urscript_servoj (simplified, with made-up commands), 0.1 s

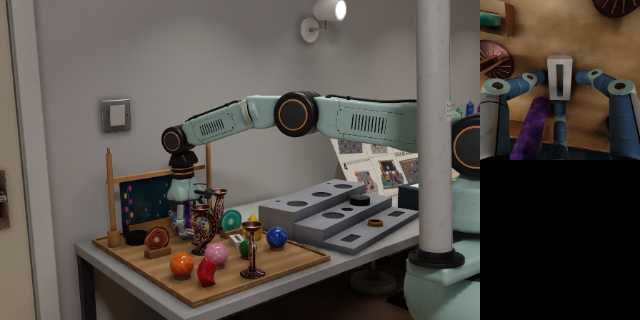R joints -26 73 32 -4 73 -47, 627 304 27, -1 -5 -100, 27 96 -5, 48, tips 0 -32 147, 27 16 146, -28 16 147. Torso joints 319. Base. Camera -583 952 469, 81 -55 -18, -56 -83 -2
servoj([-0.4610, 1.2770, 0.5575, -0.0768, 1.2765, -0.8140])
rq_move(169)
set_thumb([0.000, -0.032, 0.147])
set_index([0.027, 0.016, 0.146])
set_middle([-0.028, 0.016, 0.147])
set_torso([0.319])
set_base([0.000, 0.000, 0.0000])

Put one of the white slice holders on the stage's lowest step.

rq_move(179)
set_thumb([0.000, -0.026, 0.147])
set_index([0.024, 0.014, 0.147])
set_middle([-0.023, 0.013, 0.147])
